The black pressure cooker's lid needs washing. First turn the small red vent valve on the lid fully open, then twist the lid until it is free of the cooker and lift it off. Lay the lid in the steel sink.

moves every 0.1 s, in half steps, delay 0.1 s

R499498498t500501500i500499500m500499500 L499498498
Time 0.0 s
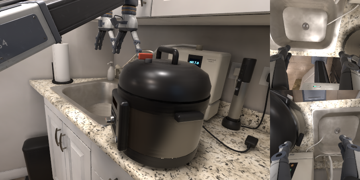C518 R492515427500600500430500571126t500425646i512574647m488574647e481465407 L465516462499600500569500428126t500575645i512426647m488426647e448465447

R500494494501500497500t500509500i500491500m500491500
R500488485501502491500t500512500i500488500m500488500
R502480473502504484500t500511500i500489500m500489500
R506474461504506477500t500508499i500490499m500490499
R509470447507510474500t500507500i500489500m500489500
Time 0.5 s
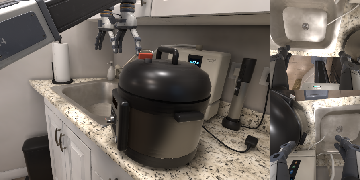C518 R493513424507600501431504572107t500437646i512561647m488561647e478463405 L465516462499600500569500428126t500575645i512426647m488426647e448465447

R513464435506514472500t500506500i500489500m500489500
R516462422507516474500t500506500i500488500m500488500
R522464414507518480500t500507500i500489500m500489500
R525468406507522486500t500508500i500489500m500489500
R526472403507522491500t500508500i500488500m500488500
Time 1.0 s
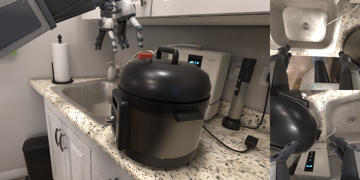C518 R498504403529596504445513583078t500448646i512543647m488543647e469459382 L465516462499600500569500428126t500575645i512426647m488426647e448465447

R526474403508522493500t500508500i500495500m500495500
R524474404507522495500t500509500i500495500m500495500
R524476409506520498500t500509500i500497500m500497500
R522480416506518500500t500509500
R519484428506516500500t500505499i500494499m500494499
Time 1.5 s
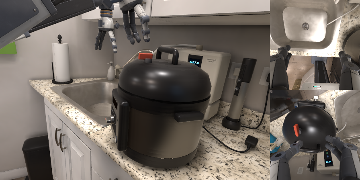C518 R504499382533594505460510591059t500459646i512536647m488536647e471457365 L465516462499600500569500428126t500575645i512426647m488426647e448465447

R516488438504514500500t500517496i500485497m500485497
R512492450503510501500t500505499i500496499m500496499
R510496460502508499500t500499501i500504501m500504501 L497496499
R506498472t500493502
R501498487500502500500i500506501m500506501
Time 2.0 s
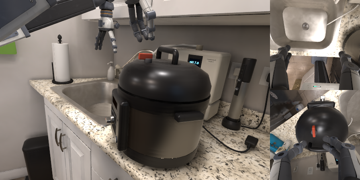C518 R508497368534594505470506595046t500468645i512530646m488530646e473455352 L465516462499600500569500428126t500575645i512426647m488426647e448465447

hold
hold
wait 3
R497496497
hold
hold
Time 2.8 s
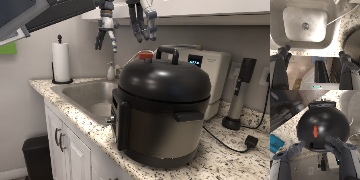C518 R508497368533594505470506595053t500465646i512534647m488534647e473456351 L465516462499600500569500428126t500575645i512426647m488426647e448465447

hold
R499502496501500502500t500505500i500495500m500495500
R499508496500500506500
R499514496502500510500t500505500i500495500m500495500
R497518497502498510500t500505500i500495500m500495500
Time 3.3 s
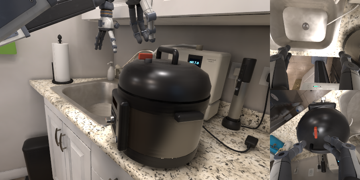C518 R508499367530595505470504595044t500469646i512530647m488530647e475456351 L465516462499600500569500428126t500575645i512426647m488426647e448465447

R497522497502498510500t500505500i500495500m500495500
R497522497502498510500t500505500i500495500m500495500
R499520498501500508500t500506500i500495500m500495500
R499520498t500505500i500495500m500495500
R499518498501500502500t500506500i500495500m500495500
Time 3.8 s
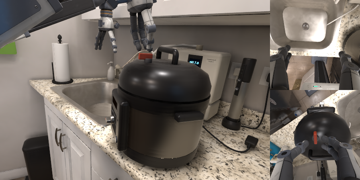C518 R508505367523597507468501595031t500476646i512524647m488524647e478460350 L465516462499600500569500428126t500575645i512426647m488426647e448465447

R497516499t500505500i500495500m500495500
R497510499t500505500i500495500m500495500
R497508499t500505500i500495500m500495500
R499506498t500505500i500494500m500494500
R499504498t500505500i500494500m500494500
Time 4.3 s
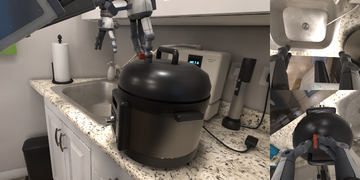C518 R508509367522597507468501595015t500484646i512516647m488516647e478464349 L465516462499600500569500428126t500575645i512426647m488426647e448465447

Rt500505500i500494500m500494500
Rt500505500i500494500m500494500
Rt500505500i500499500m500499500
R497498497500498500500t500507497i500494497m500494497
R499498496498488501500t500521488i500482491m500482491
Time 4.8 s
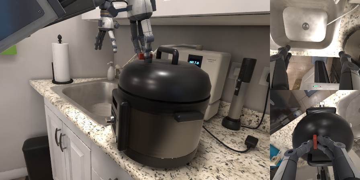C518 R508509367522597507468501595007t500489646i512513647m488512647e478464349 L465516462499600500569500428126t500575645i512426647m488426647e448465447

R499498496497478499500t500533477i500471484m500472484
R500498494495462498500t500535474i500469482m500470483
R501496491495450498500i500468482
R501496491494444496500t500534475m500472484
R501496491494442496500
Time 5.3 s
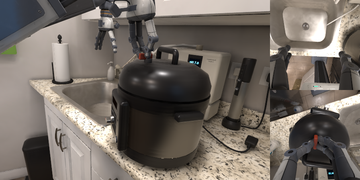C518 R508509367521597510442504582003t500491645i512512647m488510646e479464348 L465516463499600500569500428126t500575645i512426647m488426647e448465447

R501496493492440497500
R503496492492440497500
R503496492493440494500
R501496493495442493500
R504496494495442493500
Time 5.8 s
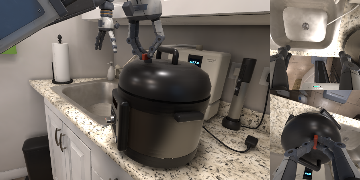C518 R509509366517597515410509542003t500490645i512512647m488510646e482464344 L465516463499600500569500428126t500575645i512426647m488426647e448465447

R504496494493442494500
R505496496495442493500
R503496497495444493500
R503496497497456493500
R501496497498470494500
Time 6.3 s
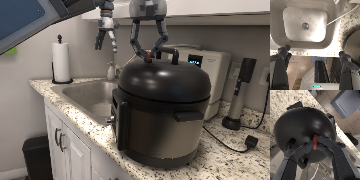C518 R510509365513597519401514491003t500490645i512512646m488509645e485464342 L465516462499600500569500428126t500575645i512426647m488426647e448465447

R501496497499484496500i500468482m500474486
R499496498
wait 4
Ri500467481m500476487
R498494501
hold
hold
Rt500520489i500482492m500487494 L504502488502508495500t500492500i500509500m500509500
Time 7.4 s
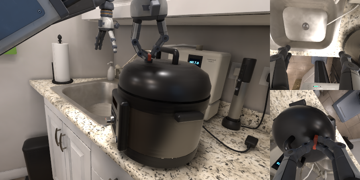C518 R511509365512597519402515485004t500490645i512513646m488508645e486464342 L465516462499600500569500428126t500575645i512426647m488426647e448465447

R497490499t500500501i500499500m500499500 L512504476507516491500t500488500i500512500m500512500
R500478494503498497500t500499500i500501500m500501500 L524506458511528485500t500489500i500511500m500511500
R501462487507504495500t500498500i500502500m500503500 L532506444512538482500t500491500i500511500m500511500
R507448469510512494500t500497499i500502499m500503499 L540500432514546481500t500493500i500511500m500511500
R513446452510518494500t500491500i500506499m500508500 L545492428514550481500t500494500i500511500m500511500
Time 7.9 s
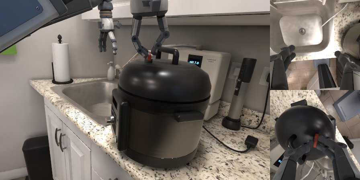C518 R511506364514597521402517486007t500488645i512516647m488510645e485461340 L470518455509599505555499417106t500563646i512439647m488439647e446467437

R520462432507522495500t500483500i500515500m500517501 L550482426511552485500t500494500i500511500m500511500
R526482419503526497500t500482500i500516500m500519501 L552476425510554487500t500494500i500511500m500511500
R532494412500528496500 L555470426509556490500t500493500i500511500m500511500
R533500411500530496500i500506500 L555464426510556492500t500492500i500511500m500511500
R533500411499530496500i500502500 L557460428510556492500t500491500i500512500m500512500
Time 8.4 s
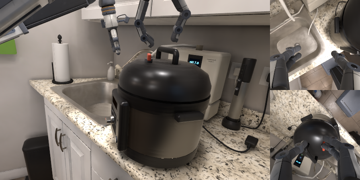C518 R518498345523595522403522509045t500468645i512531647m488530646e486457322 L484513435526596506507505400077t500552646i512457647m488457647e450464418

R532500412499528496500 L559460427508556493500t500491500i500505500m500505500
R531500416498526494500 L558458429508554493500t500491500i500505500m500505500
R528500424499524496500 L557458428510554492500t500491500i500503500m500503500
R520500442497520497500 L557460428512554491500t500500499i500502500m500502500
R512500461497514499500 L557464428513554488500t500490498i500510498m500510498
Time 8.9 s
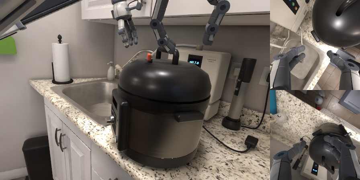C518 R525499326530594516408525530048t500467645i512532647m488532646e488458311 L498504418533595500464513408057t500540646i512466647m488466647e457458408

R505498481 L555468428513554488500t500496500i500501500m500501500
L555474426513554488500t500495500
L552480425514554488500t500499501
R498498501 L548486425514552488500t500499500
L541492430514546488500
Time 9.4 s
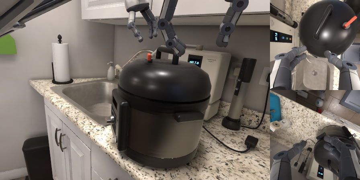C518 R527499320531594513410525535048t500467645i512532647m488532646e489458308 L514497396541591493425529441048t500534646i512468647m488468647e468453393

L535498436513540488500
L525502449510532492500
L514502464504522494500
L505500481501512497500
hold
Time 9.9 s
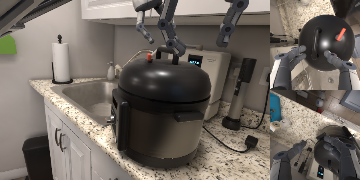C518 R527499320531594513410525535048t500467645i512532647m488532646e489458308 L521497383545589488414539467048t500533645i512468647m488468647e472455386

L498498501
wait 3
L496496500
L494494500
hold
hold
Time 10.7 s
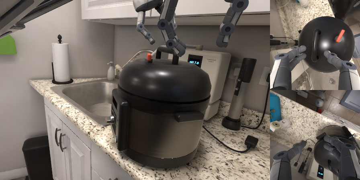C518 R527499320531594513410525535048t500467645i512532647m488532646e489458308 L521497383544589487414539468048t500533645i512468647m488468647e472454386

hold
L505508496500502500500t500496500i500505500m500505500
L512518493499504503500t500495500i500506500m500506500
L518526491t500495500
L520530490499504503500t500495500i500506500m500506500
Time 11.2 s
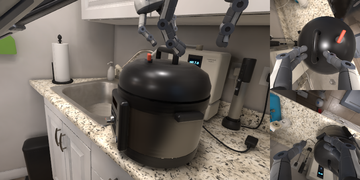C518 R527499320531594513410525535048t500467645i512532647m488532646e489458308 L523500381543589486412537469039t500529645i512473647m488473647e475457385

L516528491499502503500t500495500i500506500m500506500
L512524493t500495500i500506500m500506500
L509518494t500495500i500506500m500506500
L505512496t500495500i500506500m500506500
L501506497t500495500i500506500m500506500
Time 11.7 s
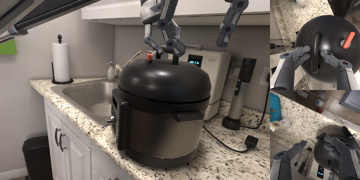C518 R527499320531594513410525535048t500467645i512532647m488532646e489458308 L527506380542590485412536470024t500522645i512481647m488481647e478462384

Lt500495500i500506500m500506500
Lt500495500i500506500m500506500
Lt500495500i500506500m500506500
Lt500500499i500501499m500506499
Lt500486494i500512495m500511495
Lt500472484i500523488m500522488
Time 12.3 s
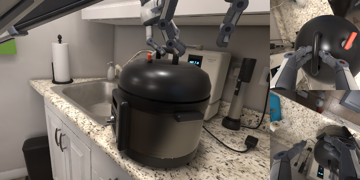C518 R527499320531594513410525535048t500467645i512532647m488532646e489458308 L527507380542590485412536470014t500518646i512486647m488487648e478463384

Lt500462476i500531483m500530483
L496496500500492500500
L496494500500484500500t500465477m500528484
L496494500500472500500
L496494500500464500500
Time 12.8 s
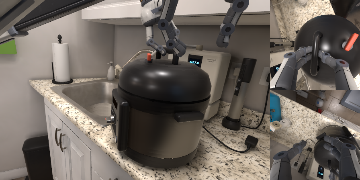C518 R527499320531594513410525535048t500467645i512532647m488532646e489458308 L527507379542590488414536464009t500515644i512488646m488489646e478463382

L496492500500460500500
L497492499500458500500t500466478m500531482
L497494499500456500500
L497492499500456500500
L497492499500456500500
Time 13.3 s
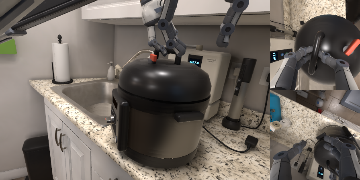C518 R527499320531594513410525535048t500467645i512532647m488532646e489458308 L527507379544590504431536437009t500515644i512489646m488488647e477463374

L497490499500456500500
L497486497500456500500
L497484497500458500500
L497484497500460500500
L495486498500462500500
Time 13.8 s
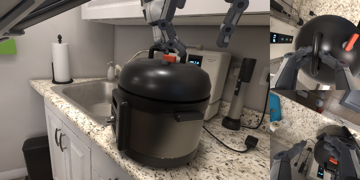C518 R528499320531594513410525535048t500467645i512532647m488532646e489458308 L527506380539590520459536416009t500515644i512488646m488489646e480462366

L495482498500468500500
L494474496500478500500
L494476496500488500500
hold
hold
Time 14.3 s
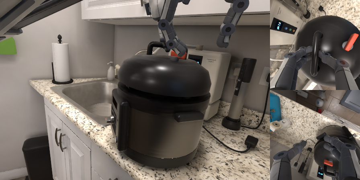C518 R527499320531594513410525535048t500467645i512532647m488532646e489458308 L527503379534590527477536410009t500515644i512488646m488489646e483459362

L496492500
L494488500
L490476506
L480462514
L458458536
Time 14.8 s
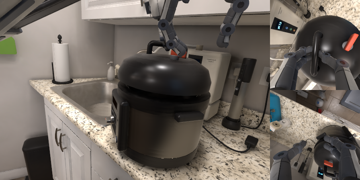C518 R528499320531594513410525535048t500467645i512532647m488532646e489458308 L526501380534590527478536410009t500515644i512488646m488489646e482457364

L437466558
L423478576
L417488583
L415490584
L415492584
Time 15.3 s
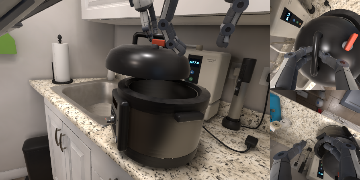C518 R527499321531594513410525535048t500467645i512532647m488532646e489458308 L510497398535590527477536409009t500515644i512488646m488489646e465455379

L415492584
L416494585
L416498585
L418506585
L419514584
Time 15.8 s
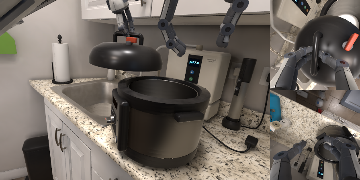C518 R527499321531594513410525535048t500467645i512532647m488532646e489458308 L492497418535590527477536409009t500515644i512488646m488489646e451456394

L421522583
L423532582
L427540581
L432548577
L435556575
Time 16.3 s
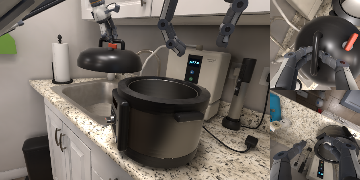C518 R527499321531594513410525535048t500467645i512532647m488532646e489458308 L474506440535590527477536409009t500515644i512488646m488489646e434464412

L440564571
L443570568
L449572566
L451574565
L453576566
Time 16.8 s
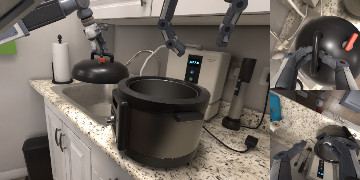C518 R527499321531594513410525535048t500467645i512532647m488532646e489458308 L460525460534590527477536409009t500515644i512488646m488489646e422480427

L456578567
L469576573
L485574575
L503572578
L518572577
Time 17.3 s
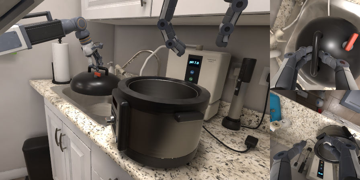C518 R527499321531594513410525535048t500467645i512532647m488532646e489458308 L452549480534590527477536409009t500515644i512488646m488489646e416501447

L525576568
L524582555
L519588536
L510592520
L506594509
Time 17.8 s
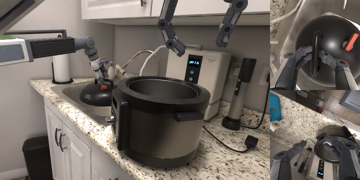C518 R527499321531594513410525535048t500467645i512532647m488532646e489458308 L459572495534590527477536409009t500515644i512488646m488489646e422520459

L504596505
L505594502
L505588502
L503568501
L500546500
